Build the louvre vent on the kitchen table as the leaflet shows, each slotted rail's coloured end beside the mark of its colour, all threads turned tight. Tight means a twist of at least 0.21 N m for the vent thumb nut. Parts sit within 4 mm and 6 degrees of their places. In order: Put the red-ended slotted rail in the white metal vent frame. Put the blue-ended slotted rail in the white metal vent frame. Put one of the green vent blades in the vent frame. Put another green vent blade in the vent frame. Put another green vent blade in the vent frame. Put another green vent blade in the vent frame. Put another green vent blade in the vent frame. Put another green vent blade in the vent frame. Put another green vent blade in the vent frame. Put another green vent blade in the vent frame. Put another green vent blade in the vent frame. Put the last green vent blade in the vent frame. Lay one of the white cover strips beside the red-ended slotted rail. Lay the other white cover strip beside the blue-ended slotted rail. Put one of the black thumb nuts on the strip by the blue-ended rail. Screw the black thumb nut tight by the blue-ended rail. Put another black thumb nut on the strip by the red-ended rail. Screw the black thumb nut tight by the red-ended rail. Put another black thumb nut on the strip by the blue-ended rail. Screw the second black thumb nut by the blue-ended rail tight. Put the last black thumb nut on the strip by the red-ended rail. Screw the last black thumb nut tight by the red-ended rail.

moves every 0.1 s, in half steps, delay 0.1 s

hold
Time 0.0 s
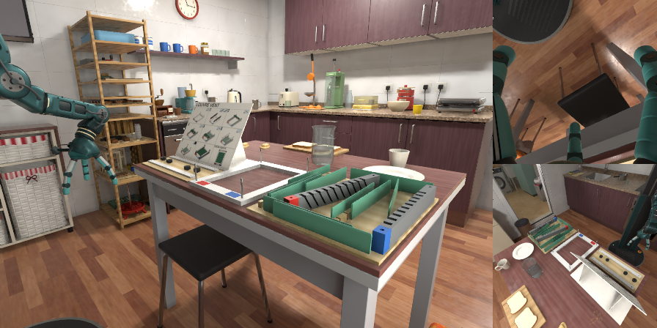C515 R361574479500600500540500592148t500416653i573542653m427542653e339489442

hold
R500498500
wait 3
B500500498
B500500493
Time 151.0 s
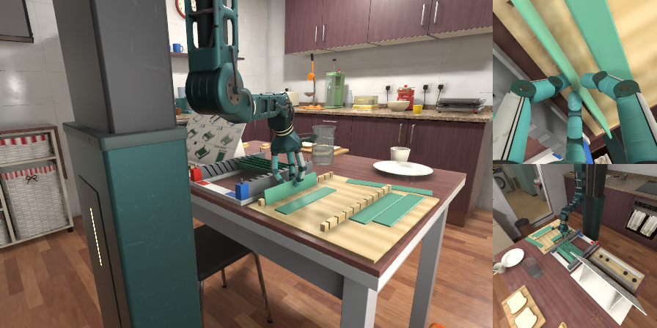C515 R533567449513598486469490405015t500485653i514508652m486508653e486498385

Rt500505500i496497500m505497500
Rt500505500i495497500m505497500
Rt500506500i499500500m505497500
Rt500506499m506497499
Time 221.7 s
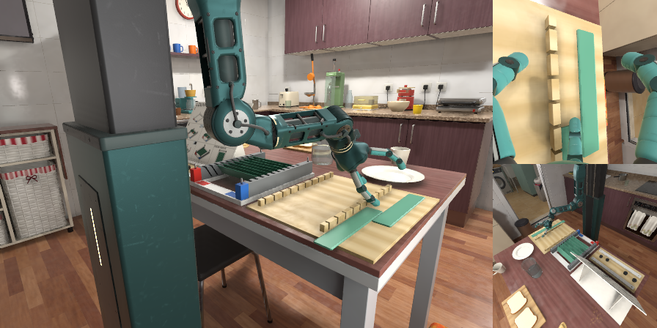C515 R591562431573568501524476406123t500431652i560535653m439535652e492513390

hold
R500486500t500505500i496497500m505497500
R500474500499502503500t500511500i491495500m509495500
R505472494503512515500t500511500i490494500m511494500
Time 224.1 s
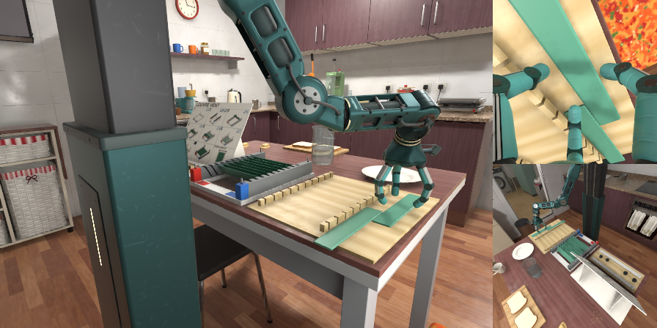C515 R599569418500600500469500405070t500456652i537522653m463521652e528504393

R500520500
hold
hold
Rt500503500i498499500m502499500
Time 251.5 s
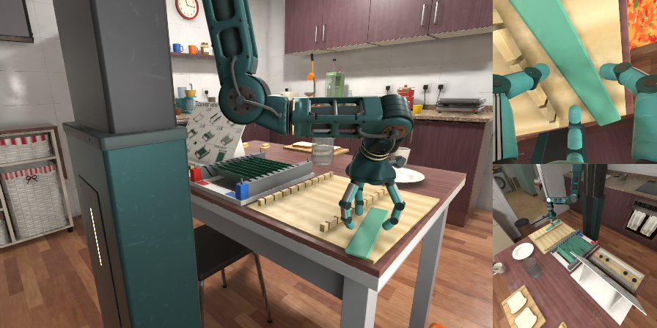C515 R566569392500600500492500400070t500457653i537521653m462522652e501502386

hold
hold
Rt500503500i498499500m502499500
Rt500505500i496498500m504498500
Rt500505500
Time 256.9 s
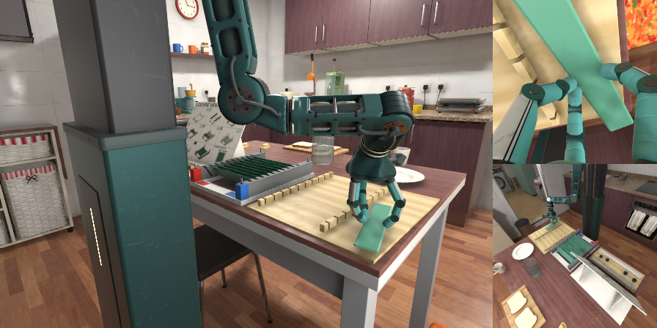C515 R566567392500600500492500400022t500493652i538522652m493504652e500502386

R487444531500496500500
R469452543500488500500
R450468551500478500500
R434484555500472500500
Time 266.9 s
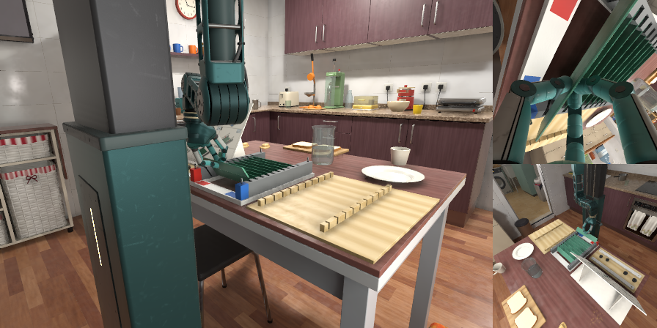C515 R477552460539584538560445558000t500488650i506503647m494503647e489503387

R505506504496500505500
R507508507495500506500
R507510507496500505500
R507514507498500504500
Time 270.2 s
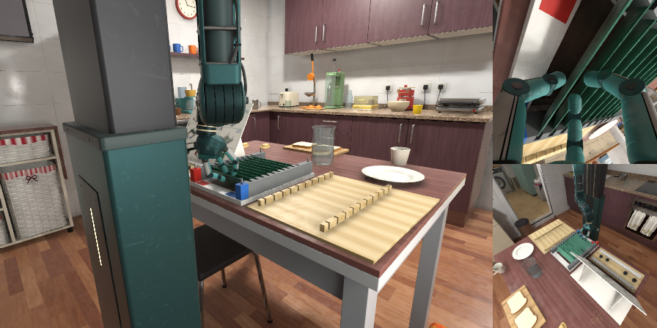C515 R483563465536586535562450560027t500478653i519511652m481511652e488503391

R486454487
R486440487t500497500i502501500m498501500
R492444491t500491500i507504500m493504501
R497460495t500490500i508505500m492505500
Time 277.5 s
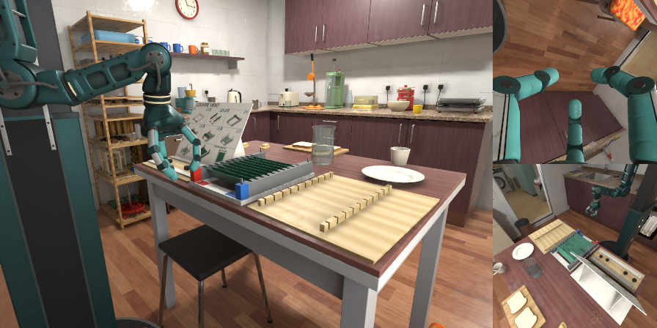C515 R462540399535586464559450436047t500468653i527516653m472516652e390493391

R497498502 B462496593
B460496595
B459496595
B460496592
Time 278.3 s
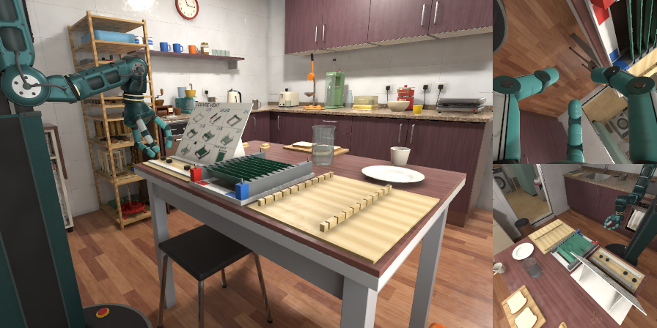C515 R429540459548586484582450472047t500468653i527516653m472516652e371493418

B470497565
B473497556
R502500498 B478497547
B483498537
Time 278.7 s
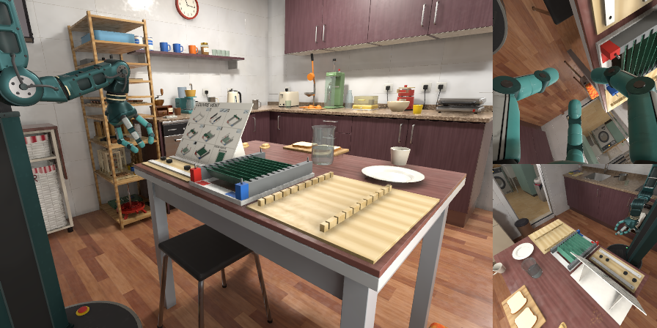C515 R412540475550586492585450485047t500468653i527516653m472516652e360493425

B487498525
R504500498 B492498515
B496498508
B501498507
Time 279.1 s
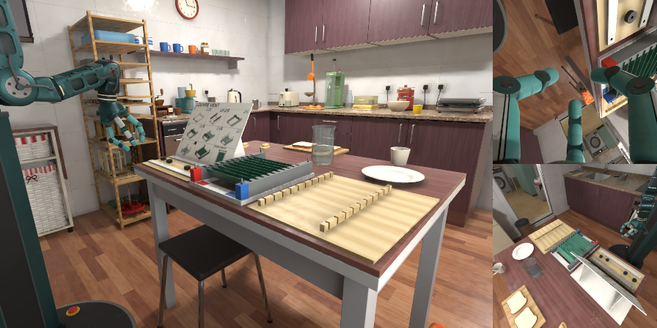C515 R402540482550586496586449493047t500468653i527516653m472516652e354493428

R502500498 B504498515
B508498529
R502502500 B510499543
R500502502 B513499554
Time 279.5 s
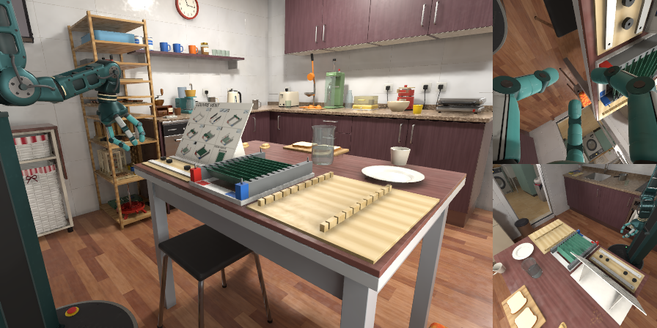C515 R402539485550586499586450497047t500468653i527516653m472516652e355493429

B515499563
B518500572
B520500581
B521500587
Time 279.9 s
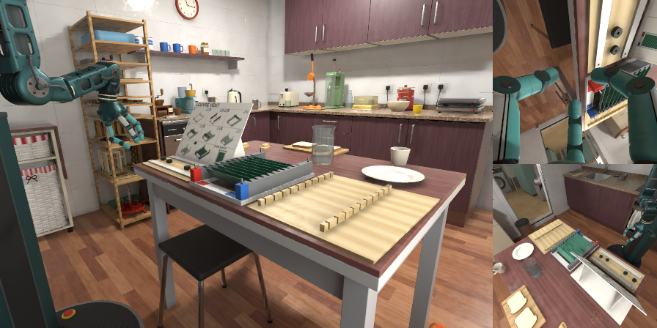C515 R398540495550586507586450511047t500468653i527516653m472516652e361493432

B522501591
R499500502 B523501594
B523501595
B522501593
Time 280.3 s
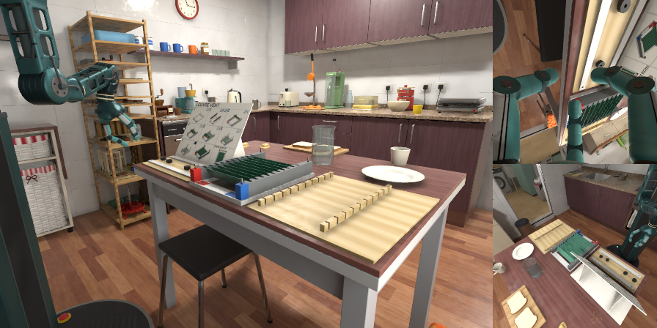C515 R390540508547586518581450530047t500468653i527516653m472516652e368493438

B521501589
B520501583
B518501575
B516501566
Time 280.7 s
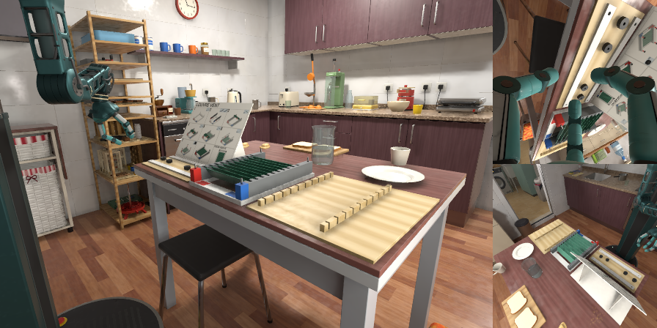C515 R379540519542586528572450547047t500468653i527516653m472516652e374493445

B513500555
B511500543
B507500530
R502498499 B504500517
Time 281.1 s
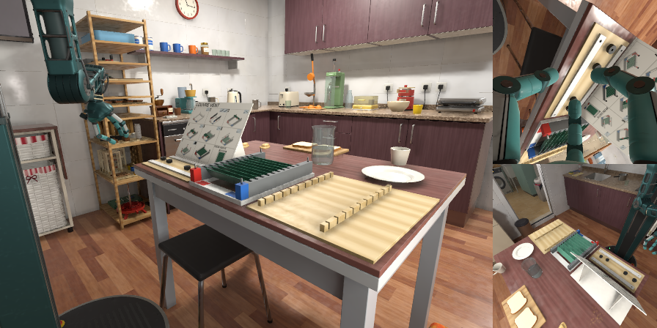C515 R371540524538586534565450557047t500468653i527516653m472516652e376493451

hold
hold
hold
hold
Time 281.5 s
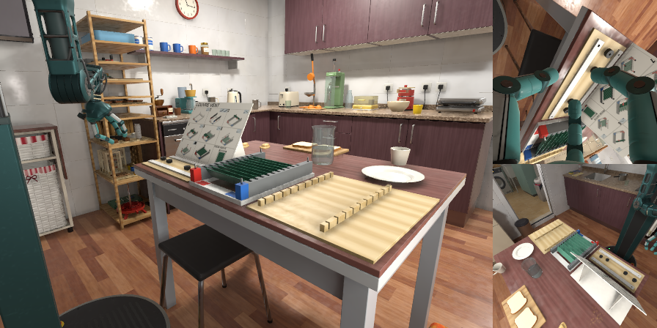C515 R370540524537586534564450558047t500468653i527516653m472516652e377493452

hold
hold
hold
hold
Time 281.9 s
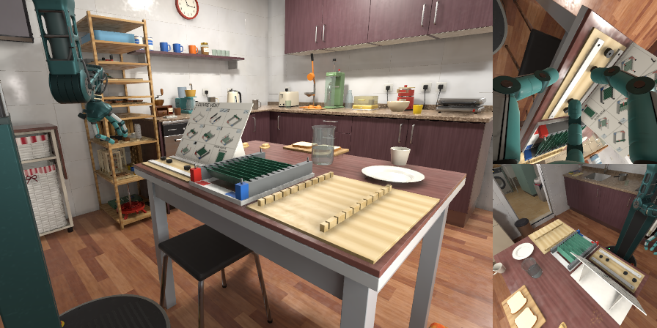C515 R370540524537586534564450558047t500468653i527516653m472516652e377493452

R512504499497508502500
R529510499495518506500
R554520500491532514500
R574526500489542518500
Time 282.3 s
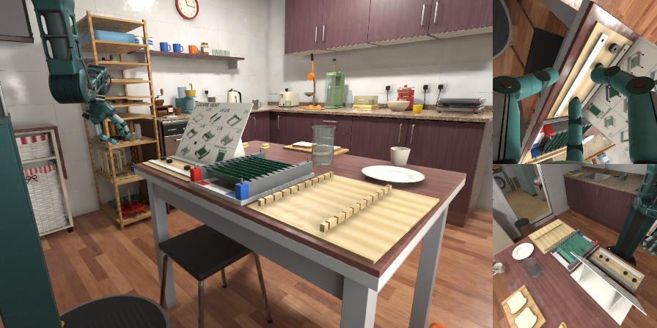C515 R374541524537588529570453554047t500468653i527516653m472516652e377493452

R589532499488552524500
R595536497487556527500
R599536496490558527500
R601536495493558528500
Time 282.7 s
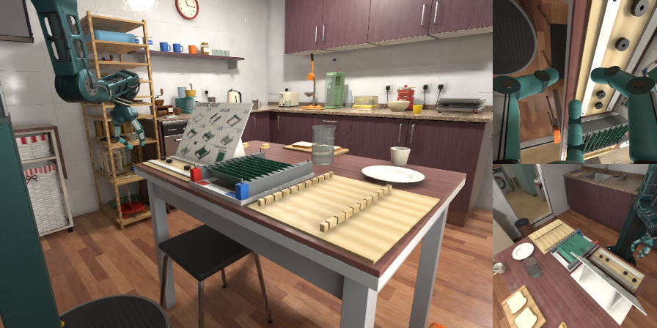C515 R392548523527596509592472527047t500468653i527516653m472516652e378493457

R601536495497558530500
R600536494500558527500
R591542495503552525500
R574548495503542520500
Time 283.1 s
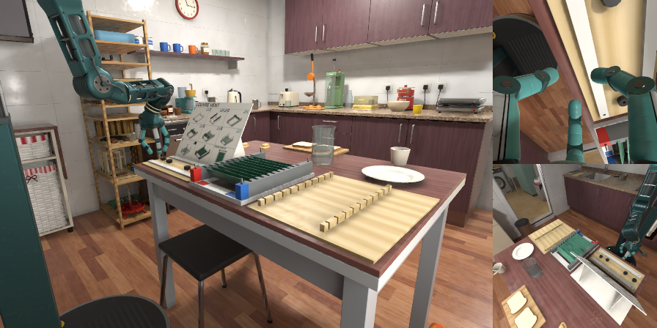C515 R412556522508600499599492487047t500468653i527516653m472516652e386491465

R545546497501526512500
R519536499501512504500
R502522499
hold
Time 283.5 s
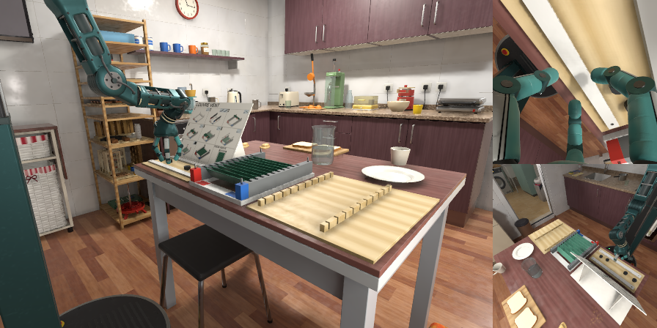C515 R420564521499600500596501471047t500468653i527516653m472516652e394489469

hold
hold
R501508502
R501518502
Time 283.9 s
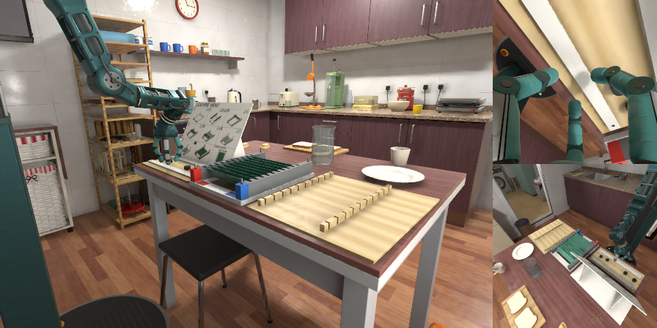C515 R420565521500600500596500471047t500468653i527516653m472516652e394489469

R501530502502498499500
R500534500
R500528500
R500518500
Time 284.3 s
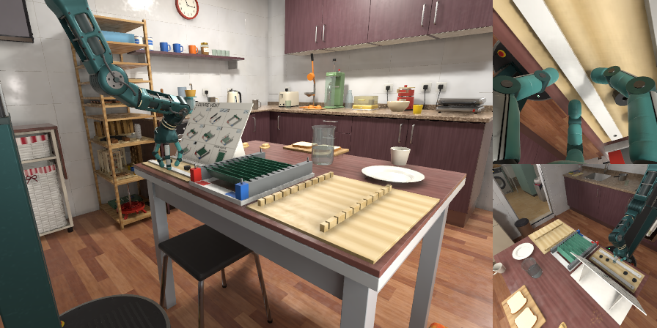C515 R420570522500600500596500472047t500468653i527516653m472516652e395489471

R500508500
hold
R500502500t500503500i498499500m502499500
Rt500505500i496498500m504498500
hold
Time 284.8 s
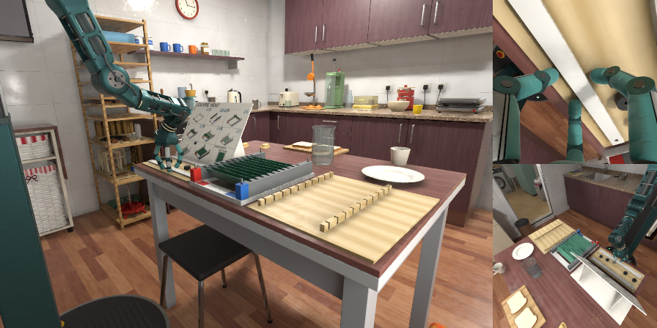C515 R420572522500600501596500472045t500469653i526515652m473516652e396488471

Rt500506500i496498500m504498500
Rt500505500i496498500m504498500
Rt500506500i496498500m504498500
Rt500506500i496497500m504498500
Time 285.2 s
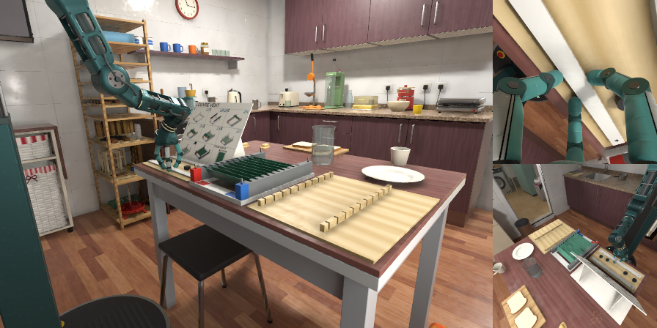C515 R420572522500600501596500472035t500474653i522513653m477513652e396488471

Rt500506500i500500499m504498500
Rt500507499i500500499m504498500
Rt500507499m505497500
Rt500507499m505497500
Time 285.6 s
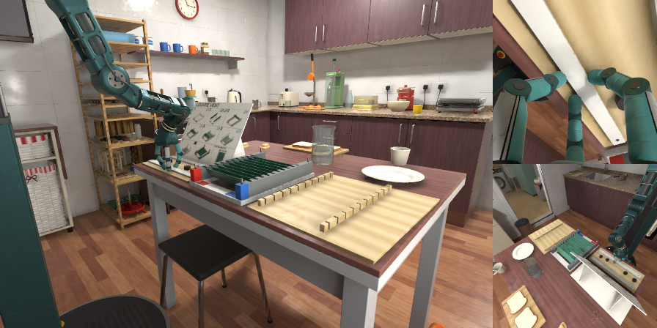C515 R419572522500600501596500472030t500479653i524514653m481511653e396488471

Rt500506500i499500500m505497500
Rt500506500m505497500
Rt500507499m505497499
R502504499t500508498m506497499
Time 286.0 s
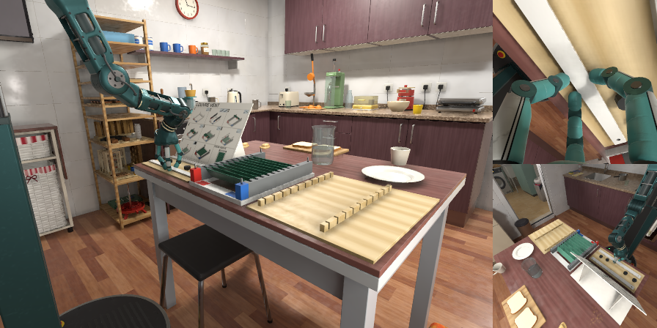C515 R419572522500600501596500472026t500483654i525514653m485509653e396488471

Rt500508498m506497499
Rt500507499
Rt500507499i498499499m505497499
Rt500507499m505497499
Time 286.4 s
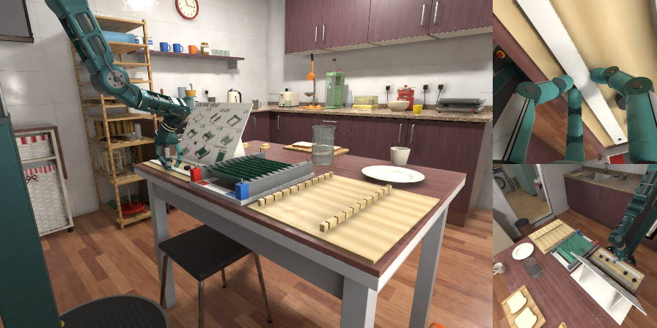C515 R419572522500600501596500472019t500489654i527515653m489506653e396488471

Rm505497500
Ri498499499m505497500
Rt500507496i492495497m506497496
Rt500515491i480489491m516491488
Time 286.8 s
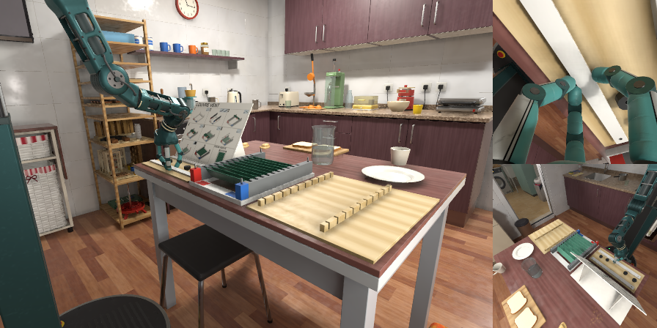C515 R419572521500600501596500472016t500492654i528516653m493504654e396488471

Rt500523485i470483484m525486479
Rt500524484i468481482m527485477
Rm526485478
Rt500520487i473484486m523487482
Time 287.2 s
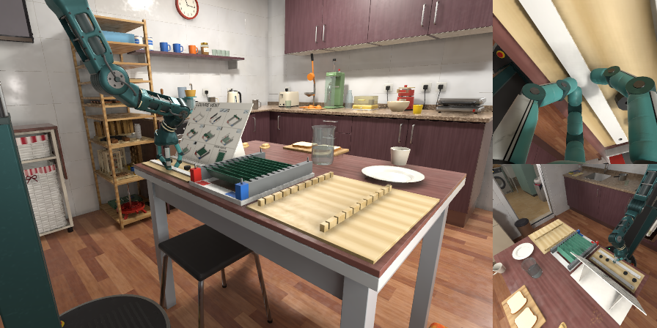C515 R420572522500600501596500472011t500495652i525514651m494503651e396488471

Rt500517490i479488490m521488484
Rt500518489i478487489m522487483
R502504499i477487488m523487482
R502496499t500519488i476486488m524486481
R502482499t500520487i475486487m525486480
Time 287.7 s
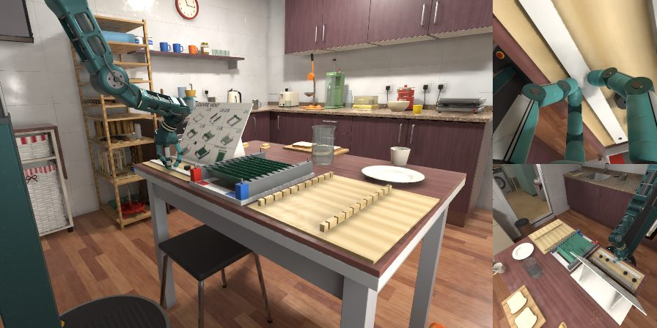C515 R420572522500600501596500472009t500495652i523513651m494504652e396488471

R500456500t500518488i477487488m523487482
R499432498t500515491i481489491m519489486
R501416492500504500500t500516490i480488490m520488485
R509414481500512500500t500518488i477487487m523487482
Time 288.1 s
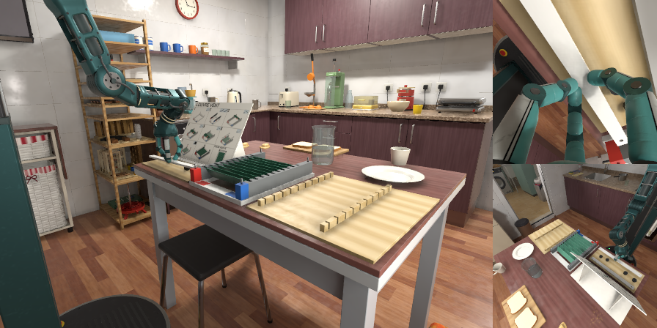C515 R420564522500600501596500472009t500495651i523513651m494504652e394489469

R526436451500530500500t500521486i474485485m525485479
R539466422500546500500i473484484m526485478
R548486403502558499500
R551492400502560499500
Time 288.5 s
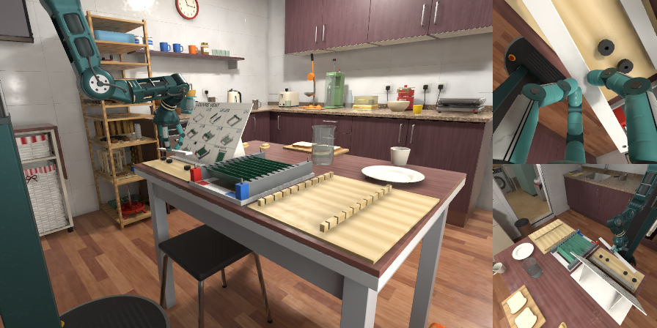C515 R426551510501600501587500450009t500495651i523513652m494504652e390492461

R554492405500562497500
R560494409500564497500
R565494420500566497500
R571496431500568497500
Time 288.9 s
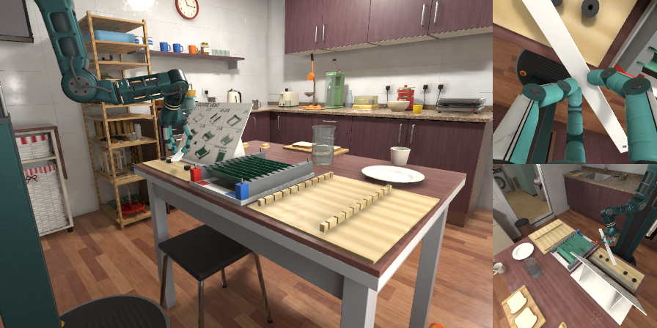C515 R437549491502600502557501418009t500495651i523513652m494504652e384493453

R577494446498568497500
R582494462498568497500
R589494482499568498500
R593496501499566498500
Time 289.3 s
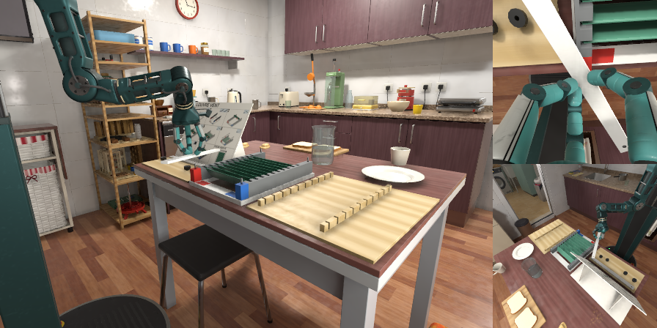C515 R453548481504600500512500401009t500495651i523513652m494504652e387493452

R591496530499556498500
R586498556499544498500
R572498581500526497500
R557500595499512496500
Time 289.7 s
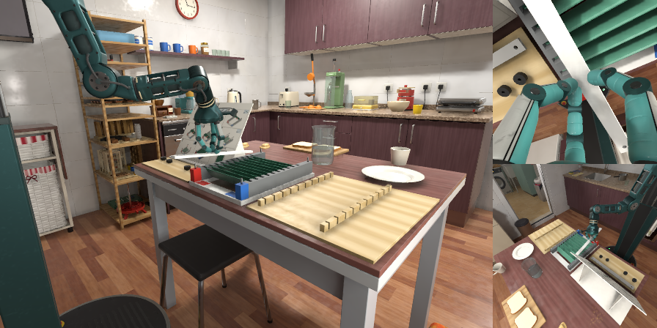C515 R471547488503600498475499403009t500495651i523513652m494504651e399490455

R544502597499504496500
R534508587
R523518558
R511526529t500521486
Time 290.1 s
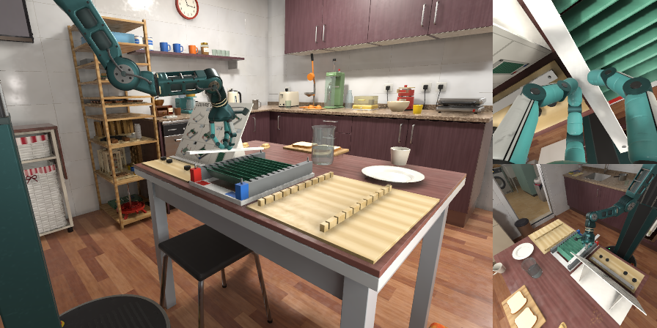C515 R479548504504600497472499404009t500495651i523513652m494504651e410485464

R508518514
Rm528484477
hold
R499502506t500521487i489494494m528484478
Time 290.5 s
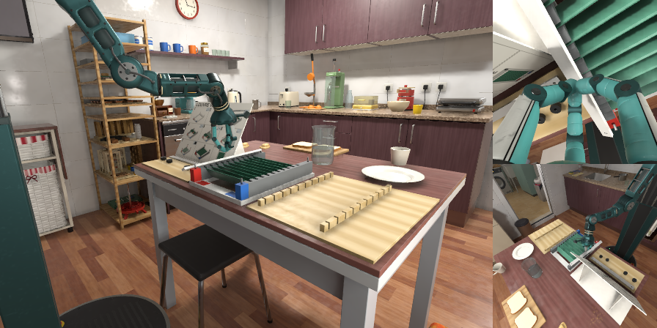C515 R480552508505600498471500404000t500497651i508504644m493504651e413484466

R498502501t500497502i514508508m499501501
Rt500499502i508504508m503498501
Rt500500501
Ri500500503
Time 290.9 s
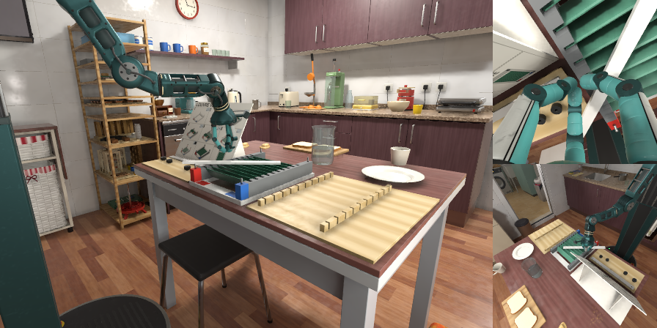C515 R480552508505600498472499404005t500494653i514508650m492505653e413484466

Rt500498499i493496501m500500499
R502492496500498500500t500491499i498499500m494504499
R504478485501494502500t500483500i504502499m489506498
R509456468502488503500t500483499i511506499m486508499
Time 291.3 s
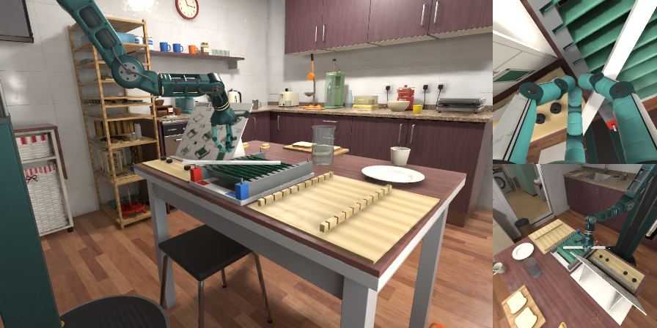C515 R480551508505600498473500404008t500489653i512507653m490506653e413484466

R514434455502482506500t500483500i515508500m484509500
R518422447502480506500
R520420446500478507500
R516434454500482507500
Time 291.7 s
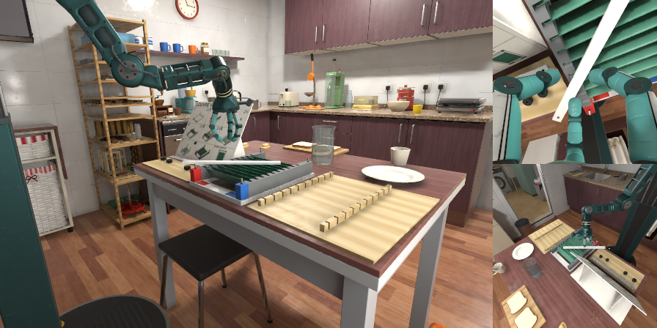C515 R483538498502600500485501401043t500470653i526515653m474515653e416483462

R511452467502488506500
R504474482501494504500
hold
R500498500498498501500
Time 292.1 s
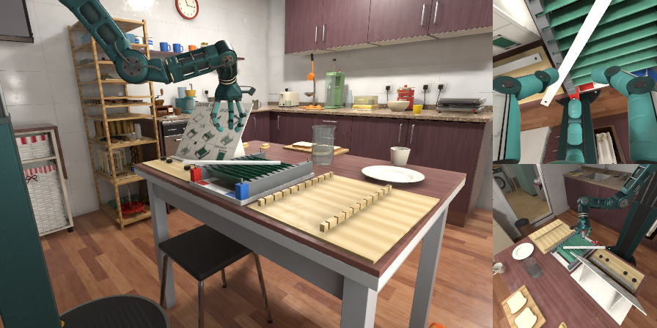C515 R485529492499600501493501400047t500469653i528516653m473516653e420481460

hold
hold
R500506500
R500518500e500518500
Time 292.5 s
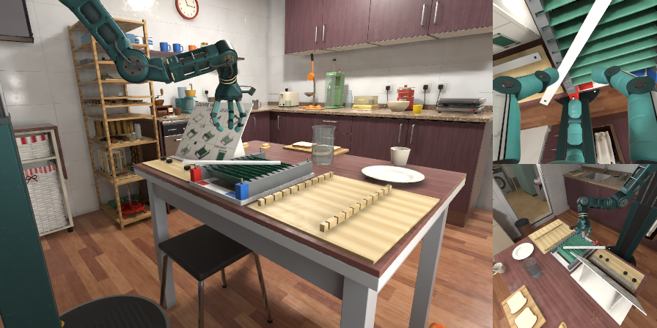C515 R485529493498600501494501400047t500469653i528516653m473516653e421480460

R500534500e500536500
R500548500e500548500
R503554500e499546498
R500554500e497546500
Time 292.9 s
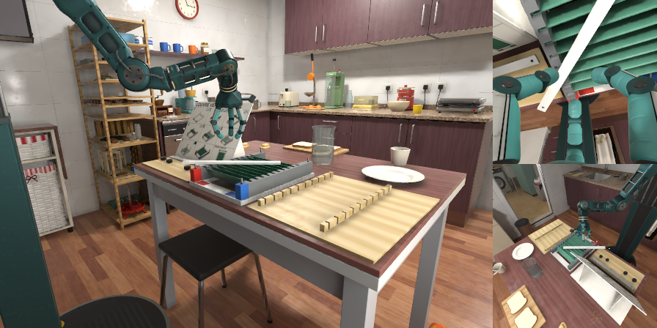C515 R485537493498600501494501400047t500469653i528516653m473516653e421486460

R500548500e497546500
R500544500e499546498
R500544500e500546500
R500544500e499546498
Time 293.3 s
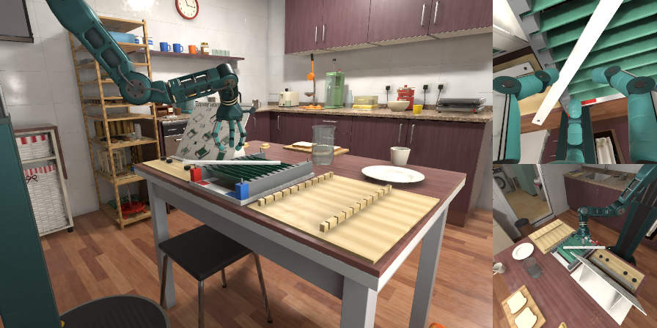C515 R485547493498600501494501400047t500469653i528516653m473516653e421496460

R500540500e500546500
R500528500e500542500
hold
hold
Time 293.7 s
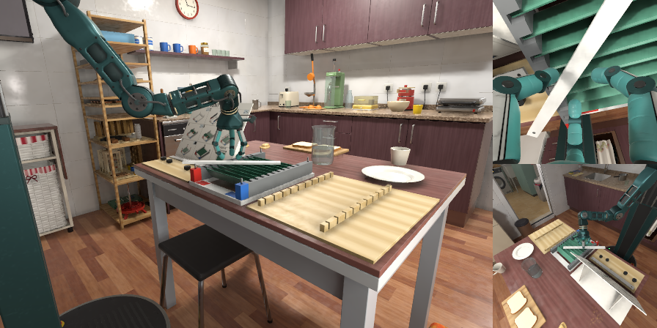C515 R485554493498600501494501400047t500469653i528516653m473516653e421505460

hold
hold
hold
R500510500
R500518500
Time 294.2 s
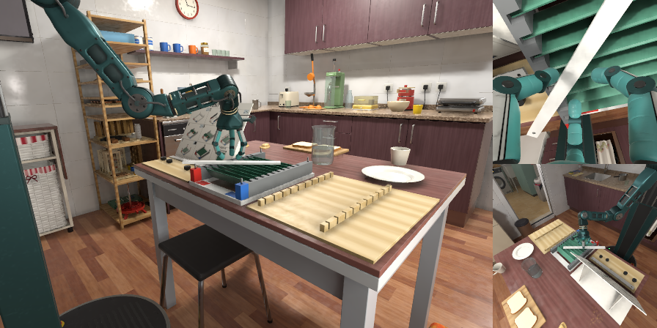C515 R485554493498600501494501400047t500469653i528516653m473516653e421505460

R497526500
R497528500
R500524500
R500516500
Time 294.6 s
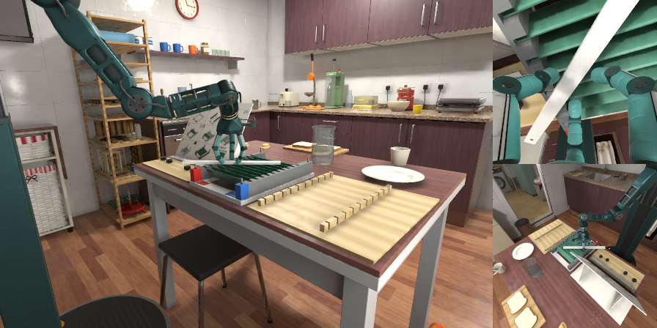C515 R485559492498600501494501400047t500469653i528516653m473516653e420506460

R500508500
hold
hold
Rt500504500i497498500m503498500
Rt500510500i492496500m508496500
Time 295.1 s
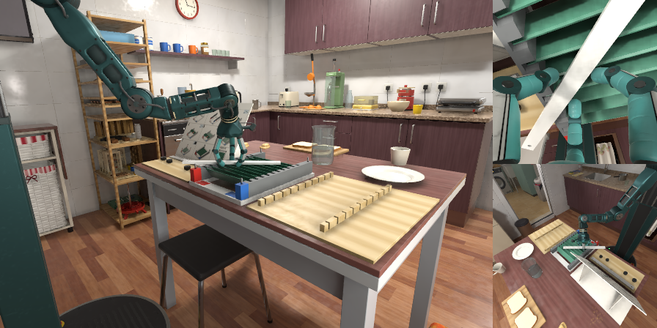C515 R485561492498600501494501400046t500469653i528516653m473516653e420506460

Rt500505499i497498499m503498499
Rt500506497i494496497m506496497
hold
Rt500507498i493496498m507496498
Rt500508498m506496498
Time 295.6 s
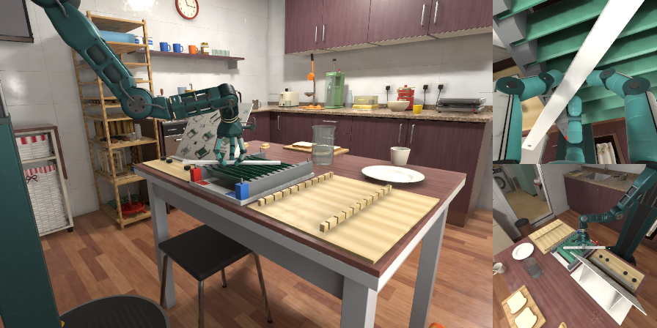C515 R485561493498600501494501400033t500474652i521512651m479512651e420506460

Rt500509497i494496498m506496498
Rt500510497m506496498
Rt500512496i494496497m506496497
Ri493495497m507495497
